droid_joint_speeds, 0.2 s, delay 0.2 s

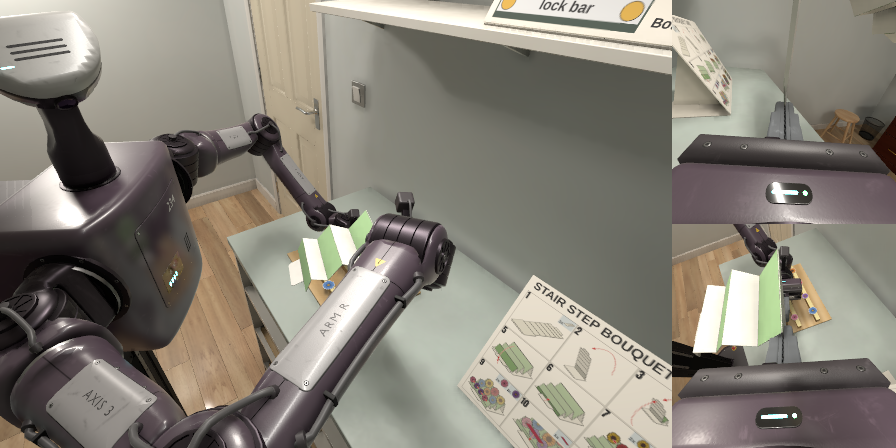R joints 99 38 -89 94 -52 39 65, 499 29 326, -15 75 -64, 98 17 -2, 0. L joints 74 64 -124 93 36 52 -102, 474 144 165, 17 -99 1, -98 -17 6, 1. Torso joints 785. Base. Camera 416 -489 787, 0 81 -59, 100 -3 -4

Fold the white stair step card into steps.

[0.00, 0.00, 0.00, 0.00, 0.00, 0.00, 0.00, 1.00, -0.18, 0.10, 0.26, 0.09, -0.21, 0.02, 1.02, 1.00, 0.000, 0.000, 0.000, 0.00]
